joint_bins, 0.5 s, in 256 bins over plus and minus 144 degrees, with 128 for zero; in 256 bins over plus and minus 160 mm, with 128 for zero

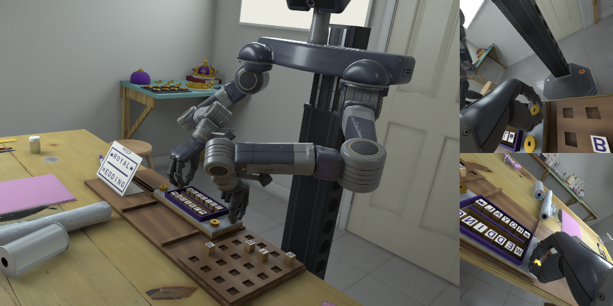R joints 62 47 -104 129 11 -88 62, 402 -139 56, 7 0 -100, 100 -2 7, 6, tips 19 38 122, 22 52 122, 6 66 126, -10 43 56, -22 42 51. L joints 30 74 -91 73 114 -97 -108, 404 105 51, -6 -3 -100, 89 45 -6, 14, tips 12 -33 123, 23 -55 122, 7 -69 128, -10 -43 56, -22 -42 51. Torso joints 487. Base. Camera 1062 742 530, -66 -69 -32, -74 66 10

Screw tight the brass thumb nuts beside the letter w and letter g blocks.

127 128 130 129 129 127 128 65 126 120 129 129 139 130 129 130 128 128 127 131 128 125 132 128 128 128 128 128 128 128 60 127 131 128 128 124 128 128 126 128 128 128 128 128 128 128 128 128 128 128
